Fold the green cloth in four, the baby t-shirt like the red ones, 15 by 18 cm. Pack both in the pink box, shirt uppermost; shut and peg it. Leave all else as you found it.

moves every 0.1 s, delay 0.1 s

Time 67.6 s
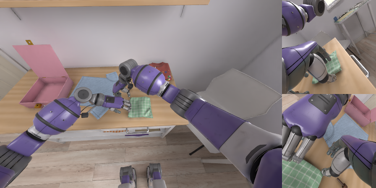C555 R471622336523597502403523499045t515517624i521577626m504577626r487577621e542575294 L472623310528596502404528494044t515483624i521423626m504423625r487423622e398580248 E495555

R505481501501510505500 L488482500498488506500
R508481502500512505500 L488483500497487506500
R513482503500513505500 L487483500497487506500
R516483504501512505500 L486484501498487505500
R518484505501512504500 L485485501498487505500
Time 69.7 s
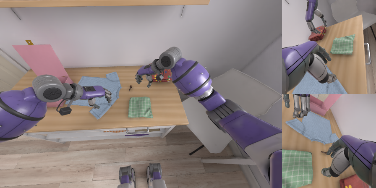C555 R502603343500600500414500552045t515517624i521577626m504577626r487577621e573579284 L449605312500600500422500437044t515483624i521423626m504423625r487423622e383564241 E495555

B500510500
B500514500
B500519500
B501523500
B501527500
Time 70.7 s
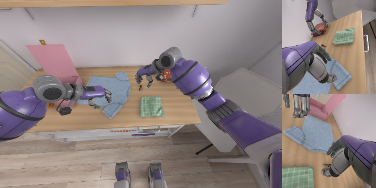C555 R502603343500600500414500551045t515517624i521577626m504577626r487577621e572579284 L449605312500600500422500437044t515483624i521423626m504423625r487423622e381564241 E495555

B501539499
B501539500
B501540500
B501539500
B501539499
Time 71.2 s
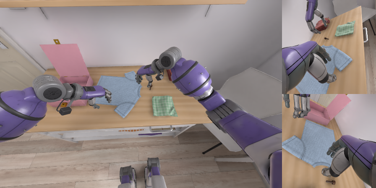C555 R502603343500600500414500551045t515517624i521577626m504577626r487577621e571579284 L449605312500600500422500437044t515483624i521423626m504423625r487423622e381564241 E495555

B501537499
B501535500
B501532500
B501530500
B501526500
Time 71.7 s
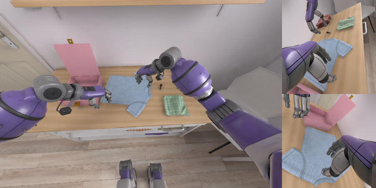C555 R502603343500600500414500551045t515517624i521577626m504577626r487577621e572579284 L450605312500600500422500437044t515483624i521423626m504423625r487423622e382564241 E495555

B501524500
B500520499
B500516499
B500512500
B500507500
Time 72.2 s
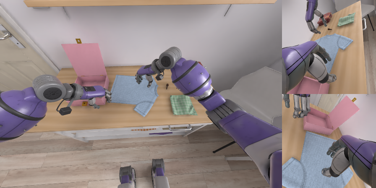C555 R502603343500600500414500551045t515517624i521577626m504577626r487577621e573579284 L450605312500600500422500437044t515483624i521423626m504423625r487423622e383564241 E495555

hold
hold
hold
hold
hold
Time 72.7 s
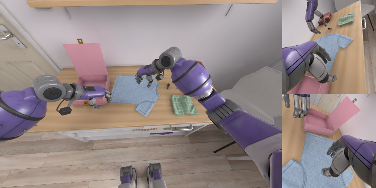C555 R502603343500600500414500551045t515517624i521577626m504577626r487577621e573579284 L449605312500600500422500437044t515483624i521423626m504423625r487423622e383564241 E495555

R503502494500504500500t500504500i500496500m500496500r500498500 L503501504500496500500t500497500i500504500m500503500r500503500
R506504489500509500500t500506500i500494500m500494500r500495500 L507501508500492500500t500491500i500509500m500509500r500509500
R508506485500512500500 L509501511500490500500t500496500i500503500m500501500r500506500
R507507485500513500500t500505500i500495500m500495500r500495500 L507502512500489500500t501483497i500509498m500505499r500506500
R506509484500513500500t500504499i500497499m500498499r500496500 L506504513500488500500t500498500i500505500m500504500r500504500
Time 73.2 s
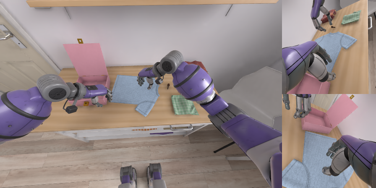C555 R505605339500600500422500562033t515523624i521571626m504571626r487572621e577582278 L452606315500600500430500429033t515477624i521429626m504428625r487430622e387568244 E495555

R506510483500514500500t501513497i499492498m500496498 L506505513500487500500t500498500
R506512481500516500500t500501500i500498500m500499500 L506507515501486500500i500499500m500501500
R505514480500518500500t500506499i500496500m500497500 L505509516501485500500t501486496i500508497m500504498
R504515481500519500500t499494502i500503501m500501501 L504511516500484500500t500500501i500501500m500502500
R503516481500519500500 L502512516500483500500t500497500i500503500m500502500
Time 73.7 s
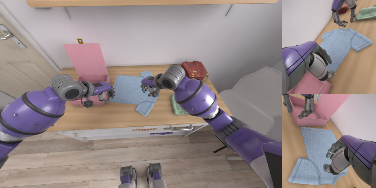C555 R507611329500600500443500582021t515530623i521565625m504567625r487569621e578589267 L455609323500600500450500414015t516466622i521438624m504434624r487434622e394575248 E495555

R501518481500518500500t500495501 L500514517501484500500t501490497i500506498m500504499
R499519481501517500500 L497516518501485500500t499503501i500498501m500500501
R495520481501516500500 L494520518501486500500m500499501
R493521482501515500500 L492524518502488500500
R492521485502514500500 L492527515502489500500
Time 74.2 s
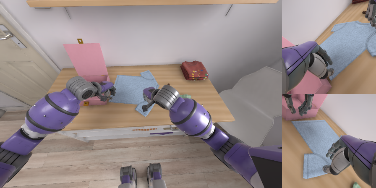C555 R507620320499600501471499596028t515525624i521568625m504568625r487569621e573597254 L454618332501600501475501403018t515469624i521436626m504435625r487434622e402582250 E495555

R493521488502512500500 L492526512502490500500
R496520491501510500500 L494524508502491500500
R498519495501507500500 L495521505501494500500
R500519497 L496520503501497501500
R500518498500501500500 L498518502
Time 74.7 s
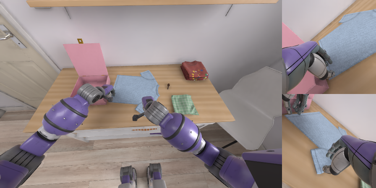C555 R504630315499600504489496599028t515525624i521568625m504568625r487569621e569600246 L450631337501600503490503401021t514471625i521435626m504435625r487434622e407587248 E495555

R501512499 L499512500
L499504500500500500500
R500501500
L500500500
hold
R500503500 L500503500
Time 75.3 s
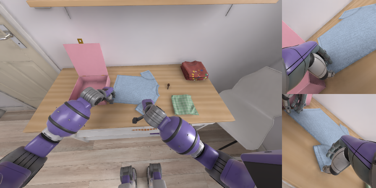C555 R505635315499600503489496599028t515525624i521568625m504568625r487569621e569600245 L450635337500600503490504401021t514471625i521435626m504435625r487434622e407588247 E495555

R500506500 L500506501
R500507499 L500508501
R500507499 L500507501
L500504500
R500503500 Li500499500
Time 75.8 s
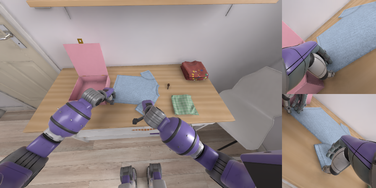C555 R505637315499600504489496599028t515525624i521568625m504568625r487569621e569600244 L450637338500600504490504401021t514471625i521436626m504435625r487434622e408588247 E495555

Lt501501500
hold
Rt500503500i500497500m500497500r500498500 Lt501497500i500503500m500503500r500504500
Rt500505500i500495500m500495500r500496500 Lt501495500i500505500m500505500r500506500
Ri500495500m500495500r500496500 Li500506500m500505500r500506500
Rt501505500i500495500m500495500r500496500 Lt500494500i500506500m500505500r500506500
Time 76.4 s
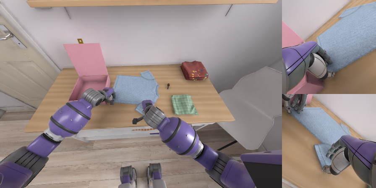C555 R505637315499600503489497599022t514528624i521565625m504565625r487566621e569600244 L450637338500600504490504401015t515469625i521439626m504438625r487438622e408588247 E495555

Rt501504500i500495500m500495500r500496500 Lt500495500i500506500m500505500r500506500
Rt501504500i500494500m500495500r500496500 Lt500495500i500506500m500505500r500506500
Rt500504500i500494500m500495500r500496500 Lt500495500i500507500m500505500r500506499
Rt500504500i500494500m500495500r500496500 Lt500495500i500507499m500505500r500506499
Rt500504500i500494500m500495500r500496500 Lt500494500i500508498m500506500r500506500
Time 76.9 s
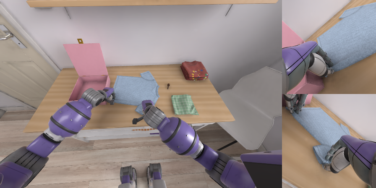C555 R504637315499600504489496599010t515533624i521557626m504558626r487560621e569600244 L450637338500600504490504401001t515462625i521446627m504446626r487448622e408588247 E495555

Rt500505500i500493499m500495500r500496500 Lt500493499m500506499
Rt500505500i500493499m500494500r500496500 Lt500492499m500506499r500503500
Rt500505500i500494499m500494500r500495500 Lt502481493i498511496m501505497
Rt500506500m500494500r500495500 Lt504467483i497518491m501509494
Rr500495500 Lt506456473i497525486m501514492
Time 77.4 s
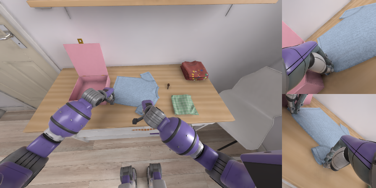C555 R504637315499600504489496599000t515537625i521550626m504550626r487553621e569600244 L450637338500600504490504401000t515459625i521451625m504449626r487453622e408588247 E495555

Rt502519493i499489496m500495497r500494500
Rt504535483i497480490m501490494
Rt507545473i496474485m502486492
Rt507537477i496478487
Rm502488493
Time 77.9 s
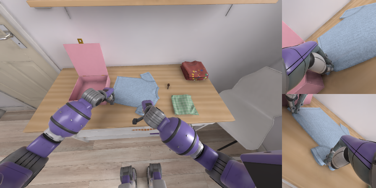C555 R504637315499600504489496599000t513548622i521544623m503547625r487547622e569600244 L450637338500600504490504401000t515457625i521452625m506449626r487453622e408588247 E495555

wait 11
Lm499514492
hold
R501501500e503499503 L501501499
R502498499 L501499498
R502496499 L501496497
R501494498 L501494496
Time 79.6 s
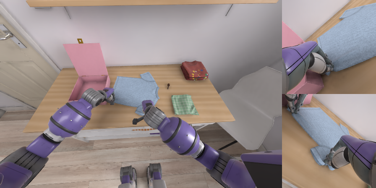C555 R505636314499600504489496599000t513548622i521544623m503547625r487547621e570600245 L450636337500600504490504401000t515457624i521451625m505449625r487453622e408588247 E495555

R501494498 L501494496
R502494499 L501494497
R502495499 L501495498
hold
Rt502494503i500506502m501503501r500504500
